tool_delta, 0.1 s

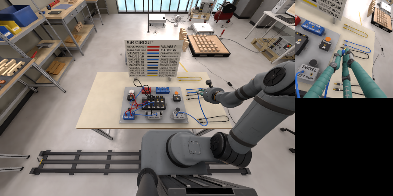R 406 622 457, -1 73 69, 41 -62 67, 15. Base. Head 0 57. Camera 841, 0 84 54, 100 0 0

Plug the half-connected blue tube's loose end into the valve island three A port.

R532485501516495506485 B500500500
